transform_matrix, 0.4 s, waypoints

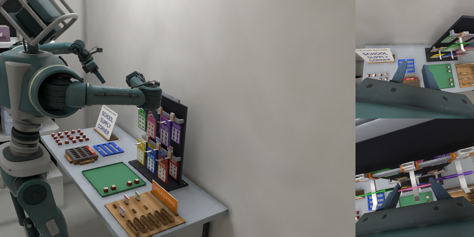R 543 -32 320, 50 0 -87, -1 -100 0, 74. L 443 325 415, 56 -16 -82, -27 -96 0, 40. Base. Camera -289 -1354 866, 56 76 -34, 82 -57 7
right matrix: 0.867 -0.006 0.497 0.543 -0.007 -1.000 -0.001 -0.032 0.497 -0.003 -0.867 0.320; gripper: 0.074
left matrix: 0.788 -0.266 0.556 0.443 -0.215 -0.964 -0.156 0.325 0.577 0.003 -0.817 0.415; gripper: 0.040
base: 0.000 0.000 0.000

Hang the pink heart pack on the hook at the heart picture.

right matrix: 0.866 -0.007 0.500 0.550 -0.008 -1.000 -0.001 -0.032 0.500 -0.003 -0.866 0.318; gripper: 0.071
left matrix: 0.788 -0.266 0.556 0.443 -0.215 -0.964 -0.156 0.325 0.577 0.003 -0.816 0.416
base: 0.001 0.000 0.001
